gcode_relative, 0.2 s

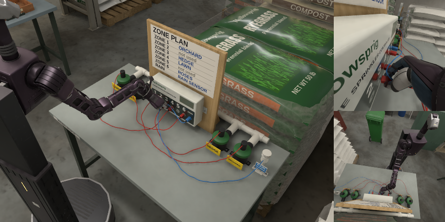R 521 -421 120, 51 -14 -85, -34 -94 -6, 10, tips 8 29 104, 18 50 106, 7 52 106, -9 36 47, -18 35 43. Base. Camera -533 -976 1232, 64 33 -70, 45 -89 0

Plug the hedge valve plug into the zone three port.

G91 G1 X0.0 Y0.0 Z0.0 A0.0 B0.0 C0.0 S0.0
